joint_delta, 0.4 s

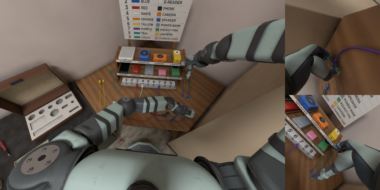R joints 159 3 6 114 6 -8 0, 529 -190 1094, 0 0 -100, 100 0 0, 81, tips 13 -10 103, 18 89 104, 3 90 105, -11 90 102. L joints 60 -16 87 61 31 21 -151, 409 -280 804, 45 -13 -88, 26 97 -1, 1, tips 15 -28 90, 15 -47 92, 6 -37 57, -9 -35 51. Torso joints 760. Base. Head 5 58. Camera 123 5 1478, 52 5 -85, 10 -100 0

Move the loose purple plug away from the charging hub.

L500500500500500500500504t500503500i500497500m500500500r500500499 B500500500
